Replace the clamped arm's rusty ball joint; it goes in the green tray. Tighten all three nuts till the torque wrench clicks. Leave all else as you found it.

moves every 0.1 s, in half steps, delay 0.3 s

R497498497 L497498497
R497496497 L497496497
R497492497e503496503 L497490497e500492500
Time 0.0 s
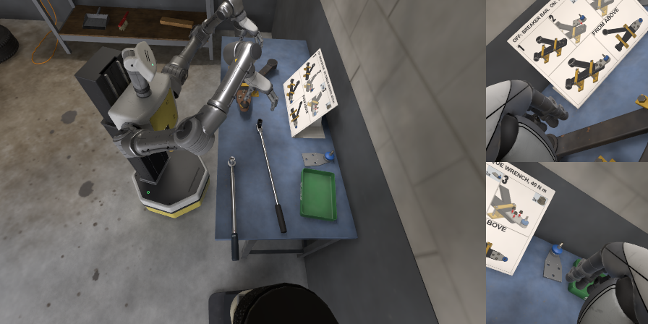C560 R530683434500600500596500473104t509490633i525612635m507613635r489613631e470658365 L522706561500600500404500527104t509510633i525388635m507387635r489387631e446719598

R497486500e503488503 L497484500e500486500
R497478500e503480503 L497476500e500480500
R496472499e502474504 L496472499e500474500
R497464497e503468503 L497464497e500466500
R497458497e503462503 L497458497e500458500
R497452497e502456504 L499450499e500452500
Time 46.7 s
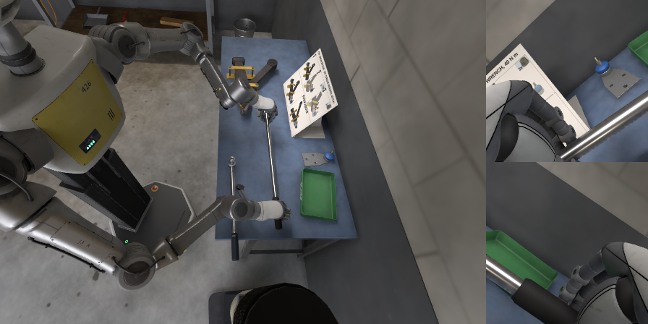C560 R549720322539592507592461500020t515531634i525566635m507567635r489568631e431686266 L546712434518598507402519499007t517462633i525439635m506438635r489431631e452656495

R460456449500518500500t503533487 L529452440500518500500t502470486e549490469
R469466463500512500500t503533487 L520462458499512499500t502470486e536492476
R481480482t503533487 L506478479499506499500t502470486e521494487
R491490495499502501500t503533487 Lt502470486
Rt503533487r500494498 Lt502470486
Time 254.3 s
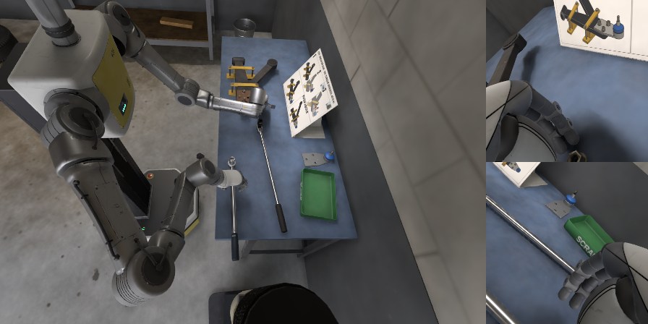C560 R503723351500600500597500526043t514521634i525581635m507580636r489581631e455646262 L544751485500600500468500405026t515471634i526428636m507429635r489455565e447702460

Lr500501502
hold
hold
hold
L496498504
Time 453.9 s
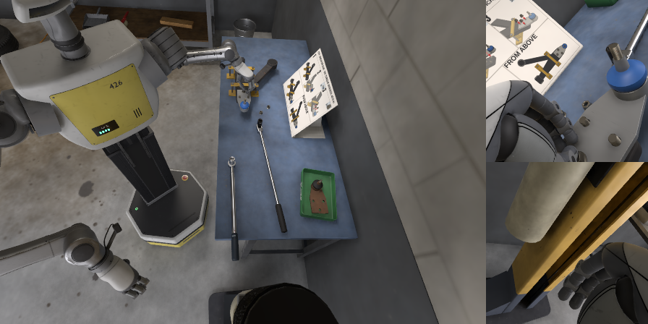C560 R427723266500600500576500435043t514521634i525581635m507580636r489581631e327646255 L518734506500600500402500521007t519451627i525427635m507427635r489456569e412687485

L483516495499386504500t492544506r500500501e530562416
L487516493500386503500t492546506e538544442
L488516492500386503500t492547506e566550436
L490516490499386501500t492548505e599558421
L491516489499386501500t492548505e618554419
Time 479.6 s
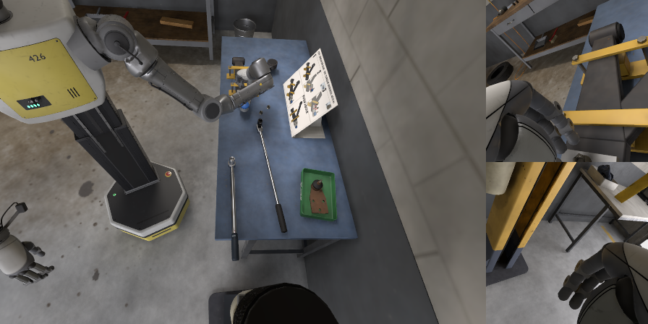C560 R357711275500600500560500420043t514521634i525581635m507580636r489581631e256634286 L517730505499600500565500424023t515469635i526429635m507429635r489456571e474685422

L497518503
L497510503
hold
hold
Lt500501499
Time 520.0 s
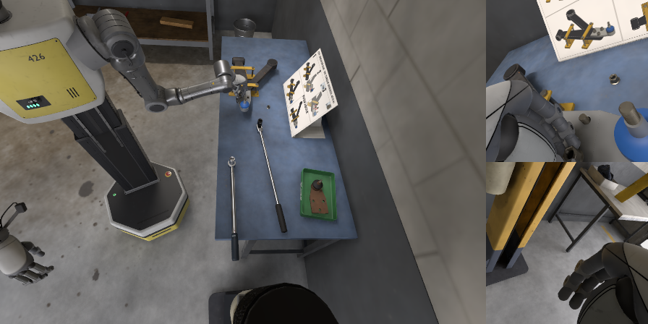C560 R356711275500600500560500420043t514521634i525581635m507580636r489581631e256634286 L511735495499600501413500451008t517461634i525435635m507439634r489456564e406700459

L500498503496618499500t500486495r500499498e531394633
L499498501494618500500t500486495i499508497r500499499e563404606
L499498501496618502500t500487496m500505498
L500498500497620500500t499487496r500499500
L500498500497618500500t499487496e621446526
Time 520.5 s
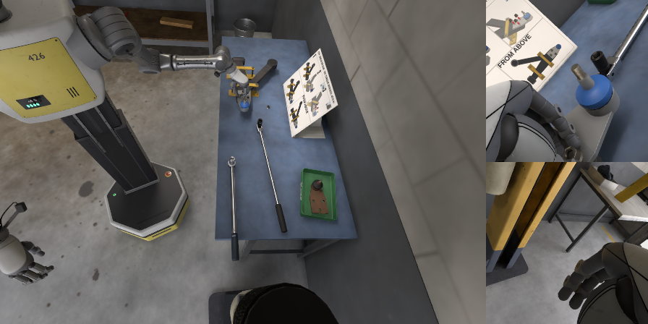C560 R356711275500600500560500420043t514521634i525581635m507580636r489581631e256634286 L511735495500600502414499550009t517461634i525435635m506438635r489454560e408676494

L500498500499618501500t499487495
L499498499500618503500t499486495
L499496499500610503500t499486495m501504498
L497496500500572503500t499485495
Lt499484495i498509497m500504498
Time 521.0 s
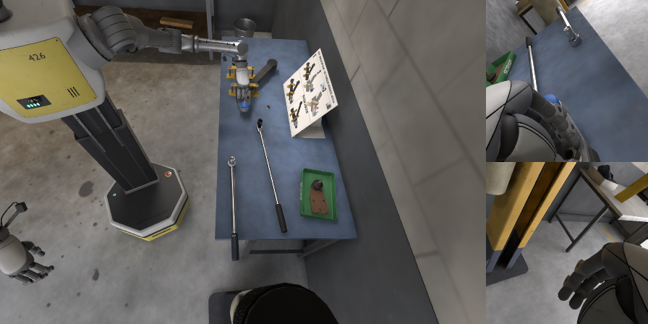C560 R357711275500600500560500420043t514521634i525581635m507580636r489581631e256634286 L511735495501600500500500600009t517462634i526435635m506439635r489453560e437662500

L496496502t499484495m500505498
Lt499484494
Lt499488496i499506498m500504499
Lt500496499i500502499m500501499
L496498502500496500500t500501500i500499500m499500500
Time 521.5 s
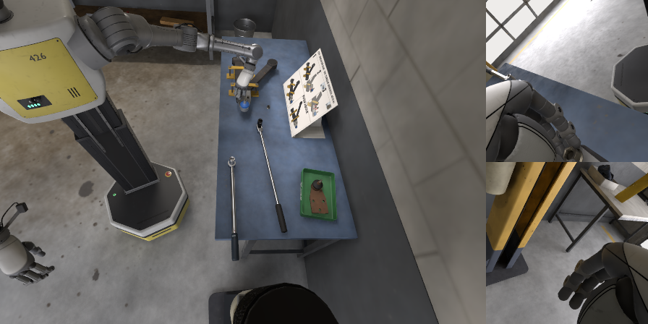C560 R357711275500600500560500420043t514521634i525581635m507580636r489581631e256634286 L512735495500600500541500591009t517462634i526435635m506439635r489453560e446659498

L496498502500488500500m500499500
L496498502500474500500t500501500i500499500m500499500
L496498502500440500500i500499500m500498500
L496498502500404500500t500502500i500497500m500497500
L494498503500384500500t499504499i500497500m500495499
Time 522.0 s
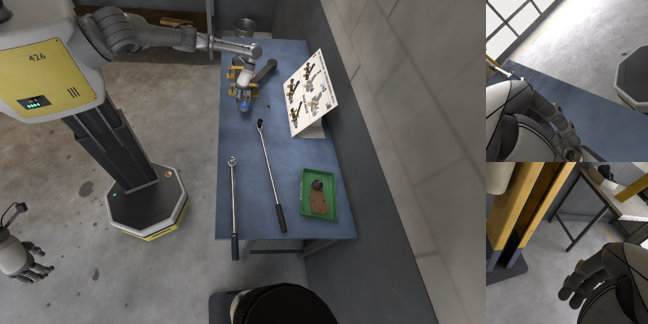C560 R357711275500600500560500420043t514521634i525581635m507580636r489581631e256634286 L512735495500600500534500594012t516464634i526434635m506437635r489453560e444660499

L494498503499380499500i500498500
L496498502500380497500t500502500i500501500e375552478
L496498499500380497500m500500501
L499496499501380496500i500501500m500499501r500501503e398574437
L500498497501382496500i500499500r500502504e424592406
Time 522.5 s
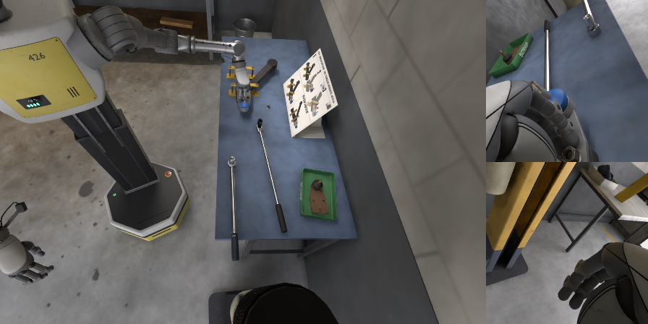C560 R356711275500600500560500420043t514521634i525581635m507580636r489581631e256634286 L511735496498600501444499583021t516468633i526431635m506432634r489453560e418669499

L500498497501382496500r500502504
L500498497501380496500m500499500r500501503e487606356
L501500499501380499500
L500500497503380500500t500501500r500500502
L501500499504380501500i500499500r500501503
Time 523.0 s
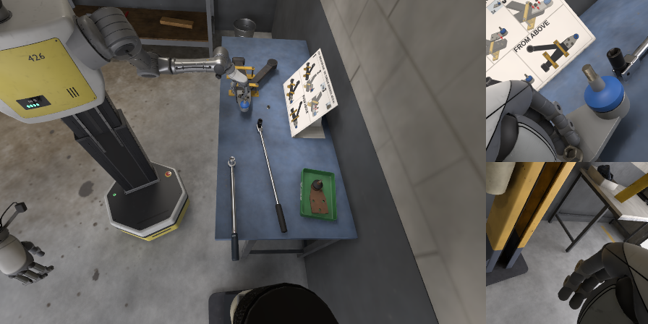C560 R356711275500600500560500420043t514521634i525581635m507580636r489581631e256634286 L511735495499600499400499493021t515468634i526431635m506431635r489455565e402691476

L501500499504380501500m501499500r500501504
L501500499504380501500r500501504
L501500499503380503500
L503498500503380503500
L503498500503380503500r500500501
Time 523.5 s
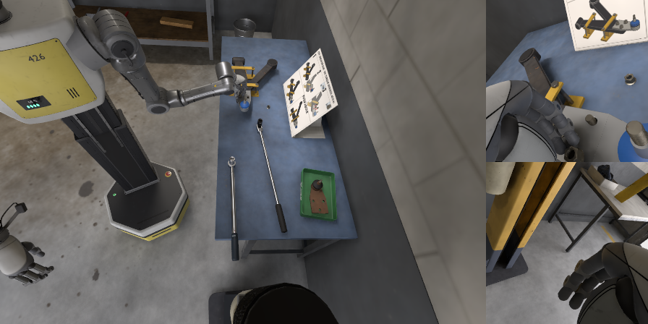C560 R356711275500600500560500420043t514521634i525581635m507580636r489581631e256635286 L511735495501600498456499410023t515469634i526430635m507430635r489456569e420705441

L501498501503380503500
L501498501502388504500
L500496500502426504500
hold
hold
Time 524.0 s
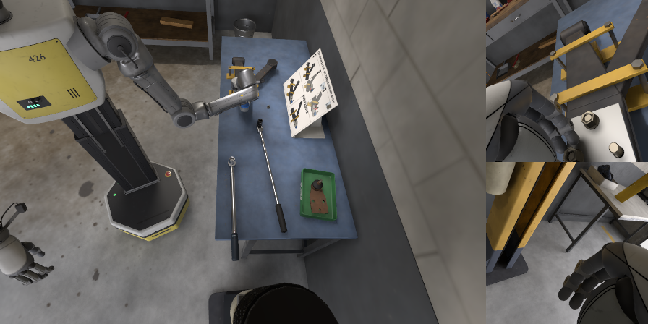C560 R357711275500600500560500420043t514521634i525581635m507580636r489581631e256634286 L511735495501600499554498416023t515469634i526430635m507429635r489457571e452699426

hold
Lt500499500m500501500
L500500500500502500500t501496500i500503500m500504500
hold
L499500501500504500500m500505500
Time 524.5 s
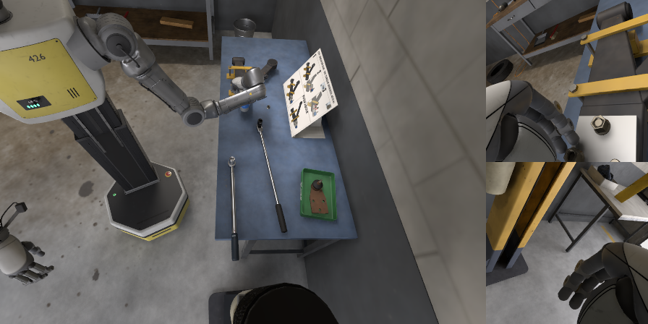C560 R356711275500600500560500420043t514521634i525581635m507580636r489581631e256634286 L511735495500600500565500424023t515469634i526430635m507430635r489457571e457697426

L497498503500512500500t500497500i500503500m500505500
L496498502500526500500t500497500i500503500
L496498502500560500500
L496498502500594500500t500502500i499504500m499500500
L496498502500614497500t501490497i499504499m499505498r500500499
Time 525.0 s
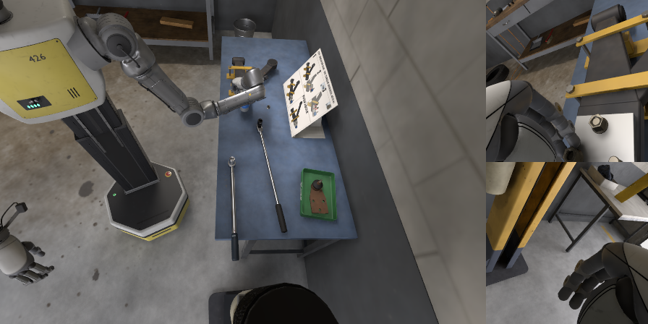C560 R357711275500600500560500420043t514521634i525581635m507580636r489581631e256634286 L511735495500600500557500418013t516464634i526434635m507436635r489457571e454698426

L496498502500618497500t502478492i498509497m499510495r500500497
L497498503500618497500t503473489i498510496m500513494
L497498503499618499500t502476491m500510495r500500497
L500498503497620497500t502478492i498511496m500508496r500500497
L500498503497620497500t501480493m499508497r500500497e399466628
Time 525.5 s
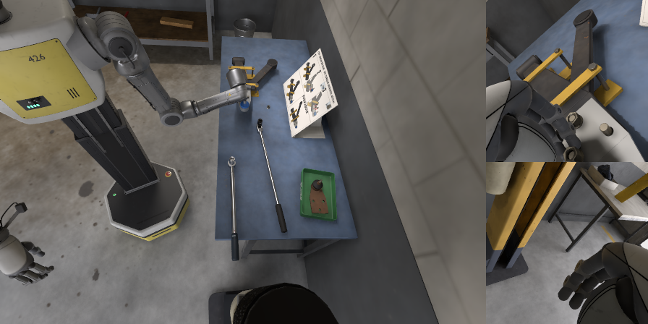C560 R356711275500600500560500420043t514521634i525581635m507580636r489581631e256634286 L511735495499600500468500405008t517462633i526435635m506440634r489457569e426706435

L500498503497618497500t501482493i498511496m499507497r500499497
L501498501497618497500t501484494i498510496m500506497r500499497
L500498500497618497500t500486495i499510497m500505498r500499497
L500498500496618499500t500486495i499509497m500504498r500499497e495396652
L500498500494618500500t500487496e531396631
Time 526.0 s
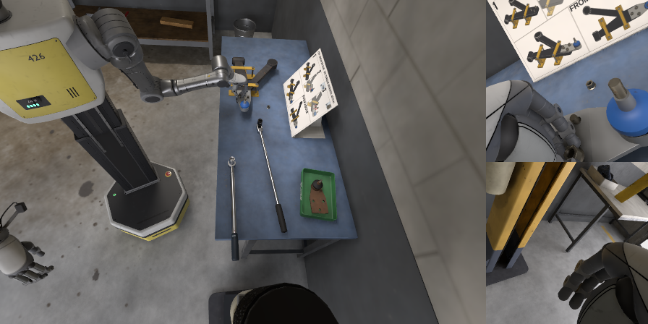C560 R356711275500600500560500420043t514521634i525581635m507580636r489581631e256634286 L511735495499600502402499480008t517461633i525435635m506440634r489456564e404696467

L499498499494618500500t499487496r500499498
L499498499497618500500t499488496r500499499e587418577
L499498499497618500500t499487496r500499499
L499498499496620502500t499487496
L497498497497618503500t499487495
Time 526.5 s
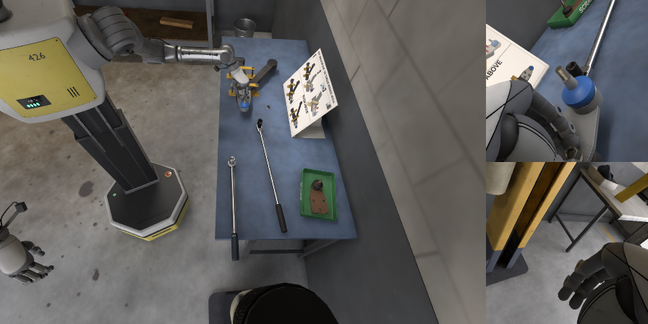C560 R356711275500600500560500420043t514521634i525581635m507580636r489581631e256634286 L511735496500600502433499574008t517461633i526434635m506439634r489454561e413672497

L496498499499618501500t499487495
L496498499501610501500t499486495i499508497m500503499
L496496502500572503500t499485495
Lt499483494i498509497m500504498
L494496503501504501500t499483494
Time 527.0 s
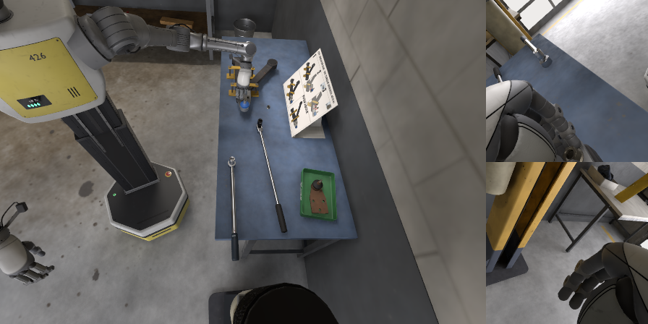C560 R357711275500600500560500420043t514521634i525581635m507580636r489581631e256634286 L512736495501600500530500596008t516462633i526436635m506440634r489454560e443660499

Lt499483494
Lt499483494
Lt499487496i499507498m500503499
Lt500496499i500502500m500501500
L494498503500496500500t500501500i500499500m500499500
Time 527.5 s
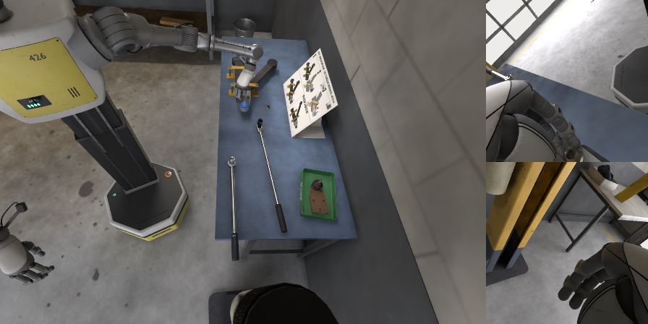C560 R357711275500600500560500420043t514521634i525581635m507580636r489581631e256634286 L512735495500600500542500591008t516462633i525435635m506440634r489454560e446659498

L494498503500488500500
L494498503501474499500i500499500m500499500
L496498502503438500500t500500499i500498500m500499500
L496500502503402500500t500502500i500497500m500497500
L496498504500384500500t500502499m500496499
L496498504500380497500t500502500e372550493
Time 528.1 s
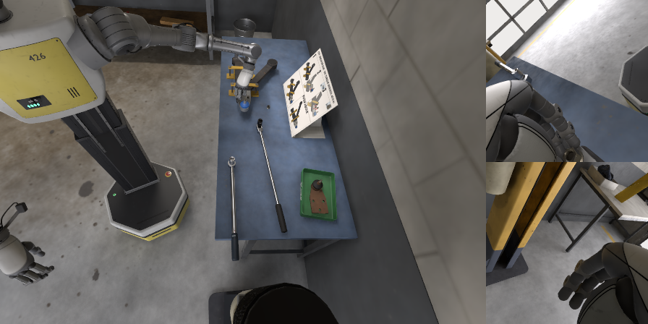C560 R357711275500600500560500420043t514521634i525581635m507580636r489581631e256634286 L511735495500600500522500597014t516466634i525434635m506438635r489454560e441660500

L497498503500378497500t500501500
L497498500501378496500e380562458
L499496501501380496500t500499500e396574435
L500496500501380496500m500501500
L501496499501380496500m500502500e451602377
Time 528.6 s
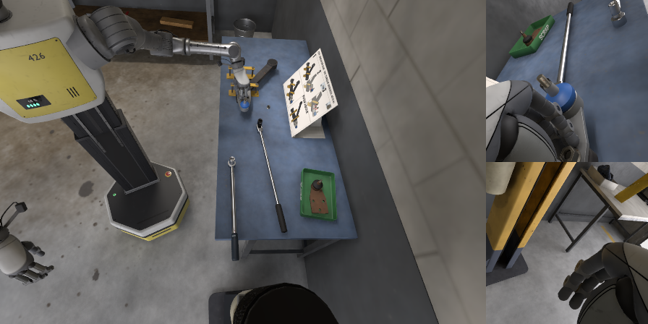C560 R356711275500600500560500420043t514521634i525581635m507580636r489581631e256634286 L511736495498600500428498570019t516468634i525432635m506433634r489454560e412672497

L501496499501380496500
L500498497503378497500
L500498500504378498500
L500498500504378498500m500499500r500500501
L501498501506380500500
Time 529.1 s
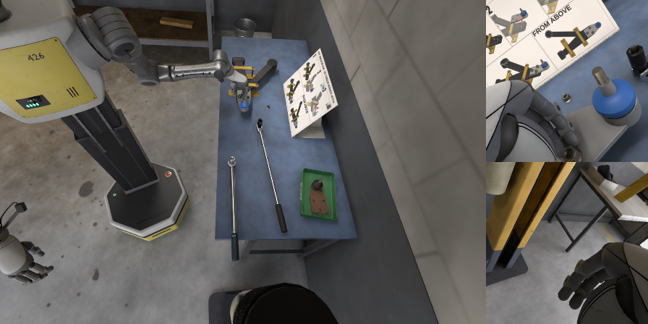C560 R356711275500600500560500420043t514521634i525581635m507580636r489581631e256634286 L510736495499600498404498473018t516467633i525431635m506435634r489454560e403695468

L501496501504380501500
L501496501504380501500
L501496501504378501500r500501501
L501496501504378501500t500501500i500499500m500497500r500502505
L500496503503380503500t500502501m501497501r500501505
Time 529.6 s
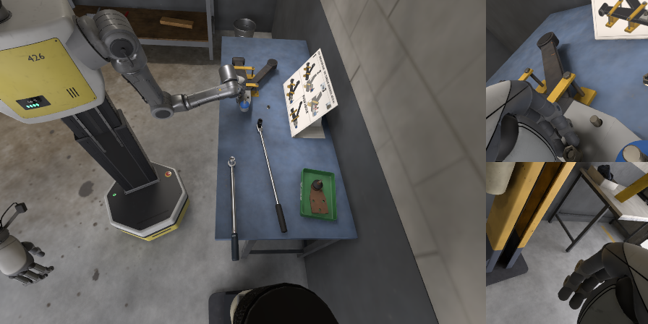C560 R356711275500600500560500420043t514521634i525581635m507580636r489581631e256634286 L511736495500600498475498403018t516467633i525431635m506434634r489454561e426705436

L500496503503388503500m501497501r500501506
L500496503503426503500r500501505
L500496503503468503500i500499500m500499500
hold
Lr500500501
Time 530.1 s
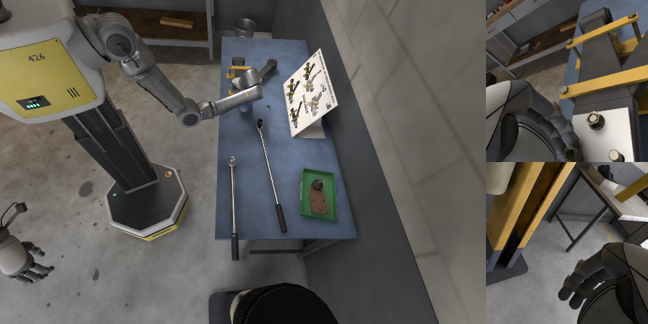C560 R357711275500600500560500420043t514521634i525581635m507580636r489581631e256634286 L511736494501600499563499422022t515469634i525430635m507430635r489456568e456697426

L496498502
Lr500500501
L497500503
hold
L497500503
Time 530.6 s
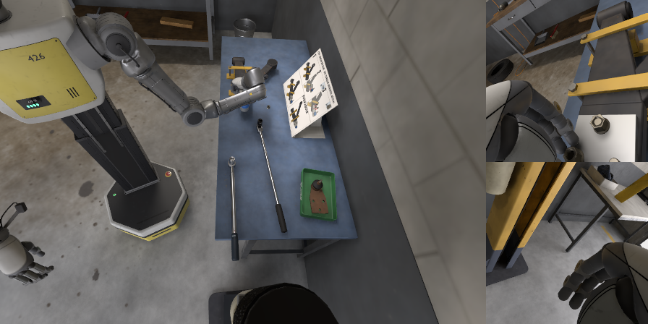C560 R356711275500600500560500420043t514521634i525581635m507580636r489581631e256634286 L511735494500600500565500424023t515469634i525430635m507430635r489456571e457696426

hold
hold
L499500501500502500500t500498500m500501500
Lt501495500i500503500m500504500
L499498501500502500500
L499500501500504500500t501494500i500503500m500504500
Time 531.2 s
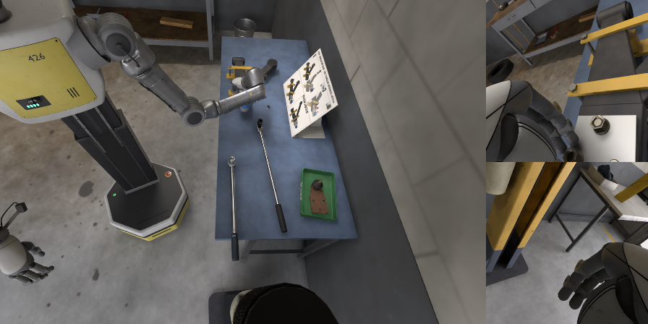C560 R356711275500600500560500420043t514521634i525581635m507580636r489581631e256634286 L511736495500600500565500424023t515469634i525430635m507430635r489456571e457697426

L499500501500512500500t500499499i500504500m500504500
L496500502500526500500m500504500
L496500502500560500500i500504500
L494498503500594500500t500495499i500501500m500501499
L496500502500614497500t502483495i499505498m500505497r500500498
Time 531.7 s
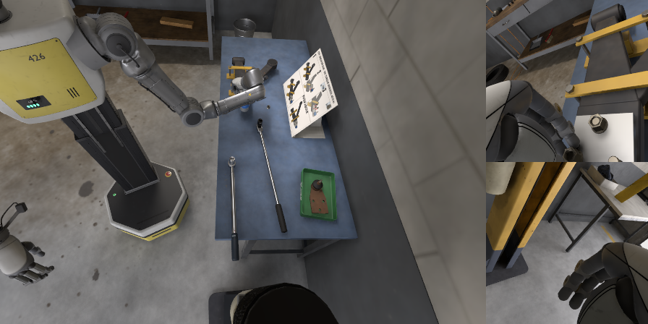C560 R357711275500600500560500420043t514521634i525581635m507580636r489581631e256634286 L511736495500600500557500418013t516465634i525435635m507436635r489456571e454698426

L496500502500618497500t503474491i498510496m499509495r500500497
L496498502500618497500t503473490i498511496m499510495
L496498504499618499500t502476491r500500497
L497498506499620499500t502479492m500508497r500500497e389486609
L497498506499618499500t501480493m501506498
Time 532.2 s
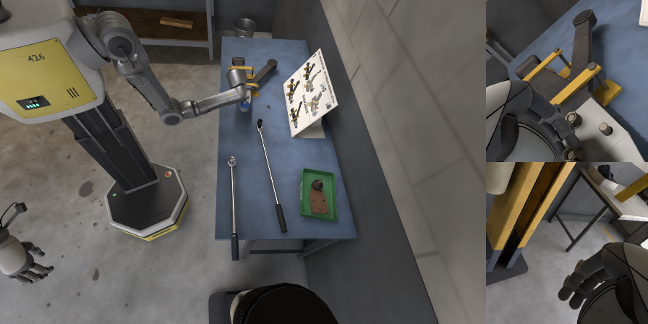C560 R356711275500600500560500420043t514521634i525581635m507580636r489581631e256634286 L511736495499600500468500405008t517461633i525435635m506439634r489456568e426705435

L497500506497618497500t501481493i498510496m501505498r500499497
L499500504497618497500t501483494i499508497m500504498r500499497
L499500504497618497500t500485494m500504498
L500500503497618500500t500487495i499507497m500504498r500499497e497396651
L500500503497618500500t500487495i498509497e532396632
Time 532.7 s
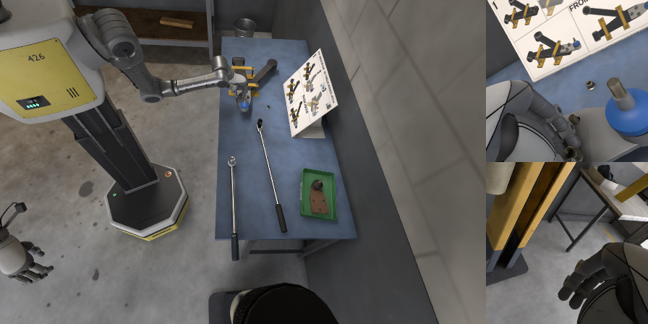C560 R356711275500600500560500420043t514521634i525581635m507580636r489581631e256634286 L511736495499600501402500480008t517461634i526434635m506439634r489456564e403696467

L499500501496618502500t500486495i498510497r500499498e564406604
L499500501496618502500t500483494i498511497m500505498r500499499
L499500501496620502500t500482493m500506497
L497500500497620500500t500482493i498511496
L497500500499618501500t500483494i498510497
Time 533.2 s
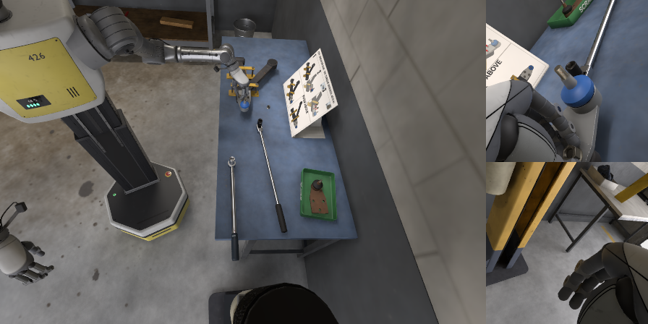C560 R356711275500600500560500420043t514521634i525581635m507580636r489581631e256634286 L511736496500600501433499574008t517461633i526435635m506439634r489454561e413672497

L497500497500618503500t500483494i498511496m500506498
L496498499500610503500t500483494
L494498500500572503500t500483494
Lt500483494i498509497
Lt499486495i498508497m501504498
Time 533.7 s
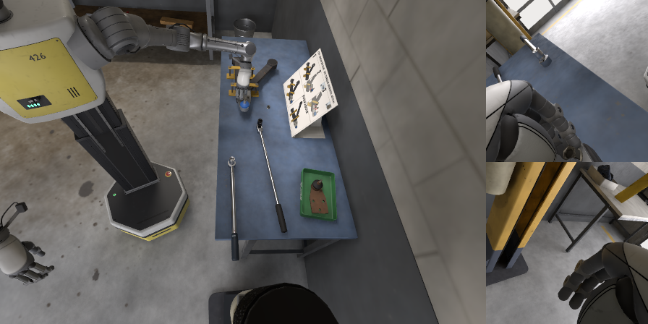C560 R357711275500600500560500420043t514521634i525581635m507580636r489581631e256634286 L512736495501600500529500596007t517461633i526436635m506439634r489454561e443660499

Lt499485495
Lt499489496i498506498m501503499
Lt500496499i499502500m500501500
L494500503500498500500t500501500i500499500m499500500
L494500503500488500500m499499500
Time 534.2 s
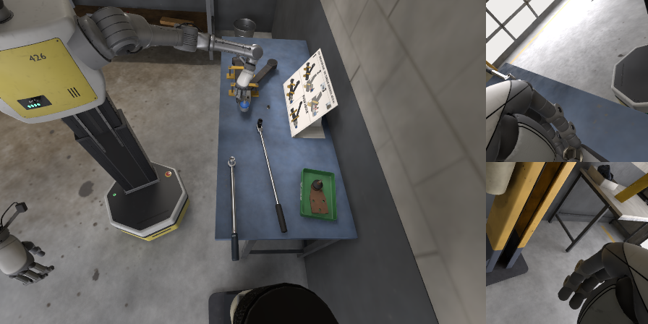C560 R357711275500600500560500420043t514521634i525581635m507580636r489581631e256634286 L512736495500600500541500591008t517462634i526436635m506439634r489454561e446659498

L494500503500474500500
L494500503501438501500t500501500i500499500m500498500
L494500503501404501500t500502500i500497500m500496500
L494500503500384500500t499504500i500495500m500495500e381546504
L494500503499380499500t499504500m500496500
L496500502500378497500t499504500
